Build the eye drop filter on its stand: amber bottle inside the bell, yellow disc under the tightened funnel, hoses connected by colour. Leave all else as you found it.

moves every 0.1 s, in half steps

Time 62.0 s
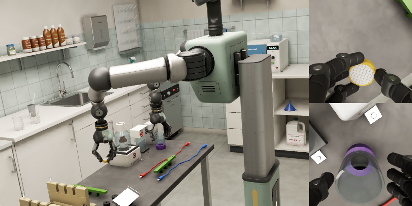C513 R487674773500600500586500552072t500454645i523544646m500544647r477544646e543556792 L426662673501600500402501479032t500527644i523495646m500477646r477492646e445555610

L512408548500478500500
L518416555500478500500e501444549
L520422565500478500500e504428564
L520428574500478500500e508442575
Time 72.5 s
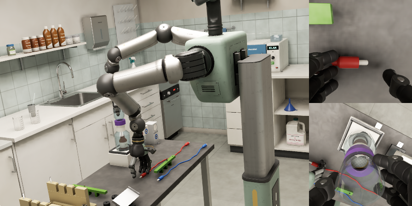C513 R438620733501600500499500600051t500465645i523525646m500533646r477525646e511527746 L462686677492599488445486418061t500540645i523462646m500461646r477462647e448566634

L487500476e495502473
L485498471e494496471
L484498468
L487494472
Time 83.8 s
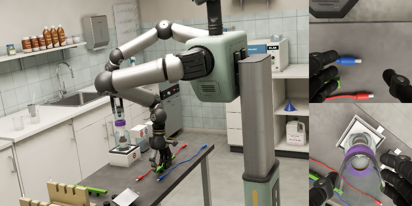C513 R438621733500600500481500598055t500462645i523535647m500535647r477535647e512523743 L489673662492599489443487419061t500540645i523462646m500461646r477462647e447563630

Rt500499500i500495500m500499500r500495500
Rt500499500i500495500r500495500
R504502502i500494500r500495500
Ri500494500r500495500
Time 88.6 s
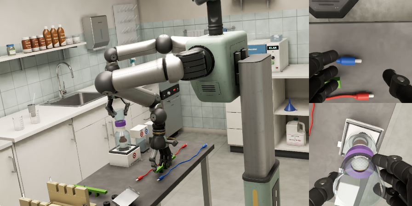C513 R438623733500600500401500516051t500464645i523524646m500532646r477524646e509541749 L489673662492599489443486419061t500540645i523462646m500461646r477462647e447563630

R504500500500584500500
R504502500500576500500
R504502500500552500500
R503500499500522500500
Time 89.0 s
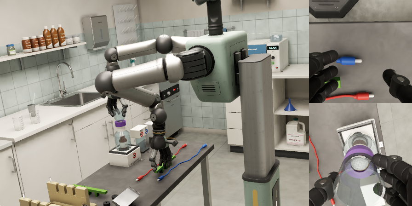C513 R438623733500600500424500565051t500464645i523524646m500532646r477524646e509541750 L489673662492599489443486419061t500540645i523462646m500461646r477462647e447563630

hold
hold
R504498500500500500500t500520495i500489497m500489498r500490497
Rt500509498i500495499m500495499r500495499
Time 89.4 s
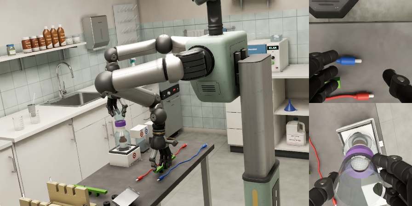C513 R438623733500600501425499566051t500464645i523524646m500532646r477524646e509541749 L489673662492599489443486419061t500540645i523462646m500461646r477462647e447563630

Rt500499500i500500501m500500501r500500501
R504500500498498499500i500501500m500501500r500501500
Rm500501500r500501500
Rt500500499i500501500m500501500r500501500
Rt500499500i500502500m500502500r500502500
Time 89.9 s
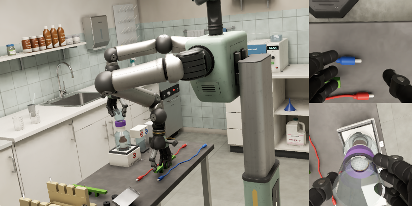C513 R438623733500600500424500565055t500462645i523526647m500534647r477526647e509541749 L489673662492599489443486419061t500540645i523462646m500461646r477462647e447563630

Rt500495500i500507500m500506500r500507500
Rt500491500i500514499m500508499r500515499
Rt500493501i500513500m500506500r500515500
Rt500497500m500502500r500509500
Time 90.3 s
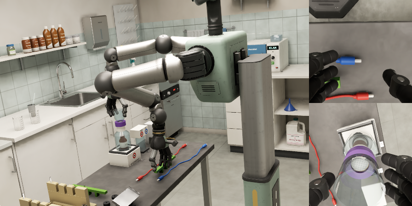C513 R438623733500600500424500565068t500455645i523538647m500541646r477539646e509541749 L489673662492599489443487419061t500540645i523462646m500461646r477462647e447563630

hold
Rt500502500
R504498500500478500500t500503500e500482491
R503498499500448500500e503462488
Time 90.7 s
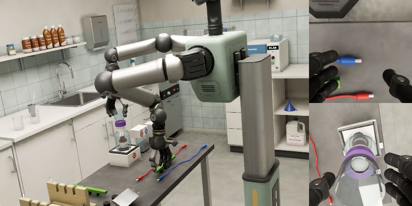C513 R438623733500600500417500556066t500456645i523540647m500540647r477540647e509539749 L489673662492599489443486419061t500540645i523462646m500461646r477462647e447563630

R505496498499422502500e502452486
R507498499500404500500
R506498501500396500500
R504500500498396499500
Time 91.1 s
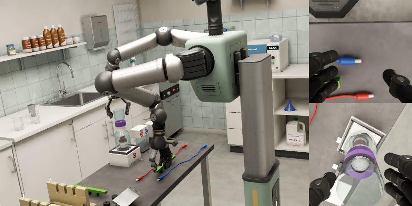C513 R438623733500600501401500486065t500458645i523540647m500540647r477540647e510531747 L489673661492599489443486419061t500540645i523462646m500461646r477462647e447563630

R504500500498396499500 L502498501
R504498500497394501500
R506498501499396502500
R505498503500394500500e501496494
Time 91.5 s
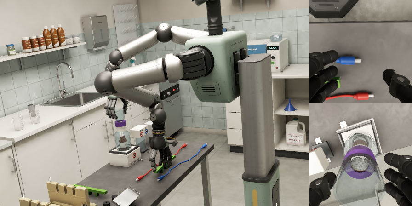C513 R439623733500600501440500420065t500458645i523540647m500540647r477540647e511526746 L489673662492599489443487419061t500540645i523462646m500461646r477462647e447563630

R506498501500394500500e496506494
R504498500498394499500e498508499
R504498502498396499500e497506496
R504500502500394500500e497506496
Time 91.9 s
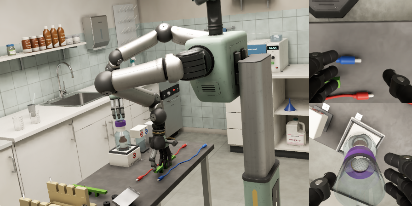C513 R439623733500600500506500400065t500458645i523540647m500540647r477540647e511526746 L489673662492599489443487419061t500540645i523462646m500461646r477462647e447563630

R504498500500404500500
R506498501500418500500e498502495
R504498500499446502500
hold
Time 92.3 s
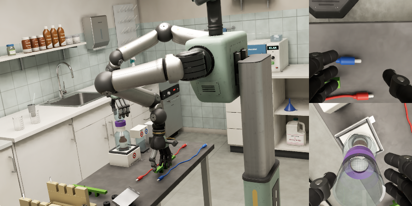C513 R439623733500600500562500422065t500458645i523540647m500540647r477540647e511526746 L489673661492599489443487419061t500540645i523462646m500461646r477462647e447563630

R504496502500496500500
hold
Ri500499500m500499500r500499500
Rt500504500i500496500m500496500r500496500
Rt500505500i500495500m500495500r500495500
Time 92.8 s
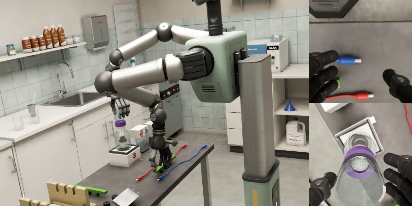C513 R439623733500600500563500422062t500459645i523539647m500539647r477539647e511526745 L489673662492599489443487419061t500540645i523462646m500461646r477462647e447563630

Rt500505500i500495500m500495500r500495500
Rt500505500i500495500m500495500r500495500
Rt500505500i500495500m500495500r500495500
Rt500499500i500495500m500495500r500495500
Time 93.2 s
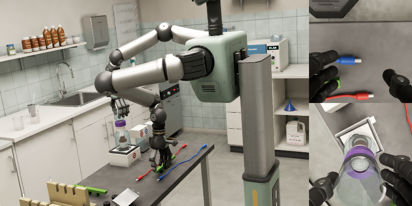C513 R439623733500600500563500422055t500462645i523534647m500535647r477534647e511526745 L489673662492599489443486419061t500540645i523462646m500461646r477462647e447563630

R504500500t500499500i500495500m500500499r500495500
R504502500i500494500r500495500
R504504500i500494500r500495500
R504504502i500494500m500500501r500495500
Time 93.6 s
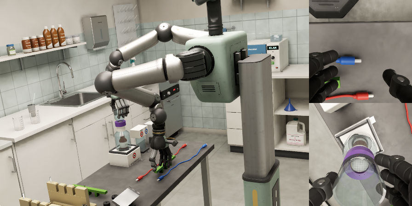C513 R439623733500600500563500422056t500461645i523527647m500535646r477528647e511526746 L489673661492599489443486419061t500540645i523462646m500461646r477462647e447563630

Ri500494500m500500501r500495500
R504500500i500494500r500499500
R504502500t500503500i500498500m500499500r500499500
Rt500518496i500492497m500491498r500492497
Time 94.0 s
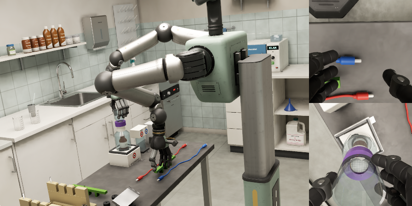C513 R439624733500600500563500422056t500461645i523524647m500535647r477526647e511526746 L489673661492599489443486419061t500540645i523462646m500461646r477462647e447563630

Rt500532490i500486494m500484496r500484495
R504502502t500538486i500481493m500481495r500480493
R504502500
R504502500t500537486i500480493m500480495r500480494
hold
R504504500
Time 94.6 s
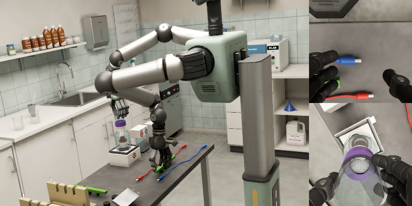C513 R439624733500600500563500422051t500465644i523523646m500533646r477524646e511527746 L489673661492599489443486419061t500540645i523462646m500461646r477462647e447563630

hold
hold
R504504500500522500500
R504504500500550500500
R503504499500572500500
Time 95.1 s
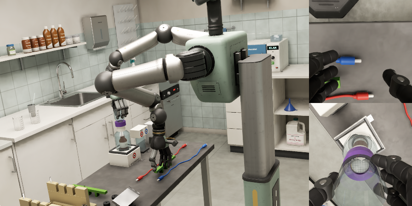C513 R439624733500600500548500412051t500465644i523523646m500533646r477524646e511528746 L489673661492599489443487419061t500540645i523462646m500461646r477462647e447563630

R503502499502584501500
R503504499502590501500
R503504499500592500500
R503502499500586500500
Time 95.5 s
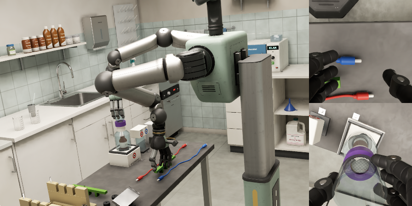C513 R439624733500600500494500400051t500465644i523523646m500533646r477524646e510533748 L489673662492599489443486419061t500540645i523462646m500461646r477462647e447563630

R503504499502580501500
R503504499503570499500
R503504499501556498500
R503502499500546500500
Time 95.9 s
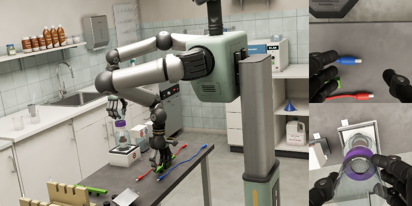C513 R439624733500600500438500421051t500465644i523523646m500533646r477524646e509537749 L489673662492599489443486419061t500540645i523462646m500461646r477462647e447563630

R503504499500544500500
R504504502502542501500
R504504500502542501500
R503504499501542498500
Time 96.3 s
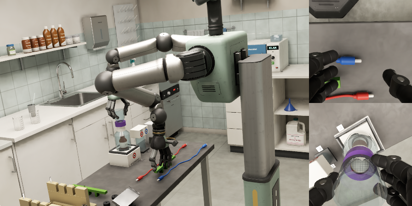C513 R439624733499600500417500444051t500465644i523523646m500533646r477524646e509539750 L489673662492599489443486419061t500540645i523462646m500461646r477462647e447563630

R503502499501544498500
R503504499500544500500
R504504502500544500500
R504504502500540500500
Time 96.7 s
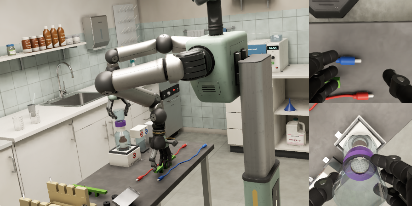C513 R439624733500600500404500471051t500465644i523522646m500533646r477524646e509541750 L489673661492599489443486419061t500540645i523462646m500461646r477462647e447563630

R504498500500496500500
hold
hold
hold
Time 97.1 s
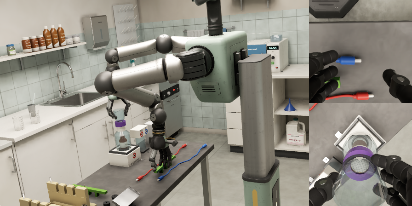C513 R439624733500600500405500469051t500465644i523523646m500533646r477524646e509541750 L489673662492599489443486419061t500540645i523462646m500461646r477462647e447563630

hold
R503500499500504500500t500532490i500483495m500482497r500484496
Rt500514497i500493498m500493499r500493498e496498489
R504500500500502500500t500499500i500500501m500501500r500501500
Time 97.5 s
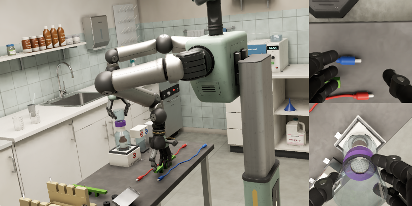C513 R438624733499600500404499471051t500464644i523523646m500533646r477524646e509541750 L489673662492599489443486419061t500540645i523462646m500461646r477462647e447563630

R504500500500502500500i500501500e496494489
Rm500501500r500501500e499492493
R504496500t500501500i500501500m500501500r500501500 L502502501
R504482500500498500500t500499500i500502500m500502500r500503500e499480488 L505516503501502503500
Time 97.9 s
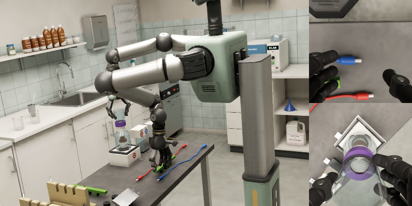C513 R438624733499600500404499471055t500462644i523525647m500535646r477525646e510539750 L489673662492599489443486419061t500540645i523462646m500461646r477462647e447563630

R504462500t500495500i500508500m500506500r500508500e501462485 L509532504502502505500
R504434500t500490500i500517499m500509500r500517500e505442480 L509546504504502506500
R508418502500502500500t500487500i500519499m500510500r500517500e513434482 L505550503504502506500
R523414507502508501500t500492500i500513500m500506500r500512500e523424493 L502542496503502504500
